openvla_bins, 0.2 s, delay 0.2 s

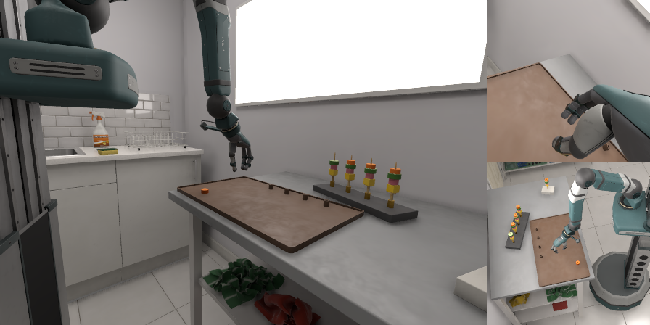R -15 17 830, -2 99 16, 68 -10 73, 33, tips 15 23 124, 24 71 125, 7 71 125. Base. Camera 257, 2 -99 -16

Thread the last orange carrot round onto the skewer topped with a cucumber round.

96 139 125 129 114 125 88 128 128 128 128 128 128 128 128 128 128 128 128
